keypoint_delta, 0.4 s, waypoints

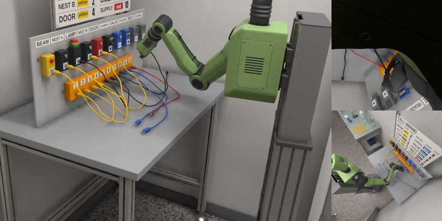R -55 474 1781, -4 32 95, -63 73 -27, 2, tips 18 35 106, 18 60 108, 6 45 63, -10 43 55. Base. Camera 676, 2 40 92, 100 -6 0

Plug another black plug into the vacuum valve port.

R473495494432498492449497491t502518488i504482489m500500500r500499501 B500500500
